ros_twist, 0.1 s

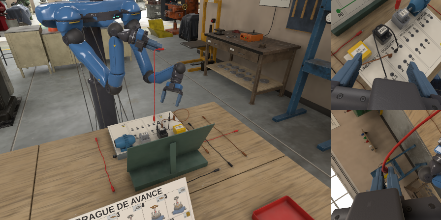R 569 -8 571, 66 64 -38, -45 -6 -89, 11. L 555 78 215, 16 -59 -79, -97 -26 0, 94. Base. Camera 1334 -754 846, -60 61 -51, 72 69 -2

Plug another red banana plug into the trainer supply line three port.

right_twist: {linear: {x: -0.013, y: 0.153, z: 0.057}, angular: {x: 0.15, y: 0.10, z: -0.08}}
right_gripper: {position: 0.000}
left_twist: {linear: {x: 0.000, y: 0.000, z: 0.000}, angular: {x: 0.00, y: 0.00, z: 0.00}}
left_gripper: {position: 0.094}
cmd_vel: {linear: {x: 0.000, y: 0.000}, angular: {z: 0.00}}
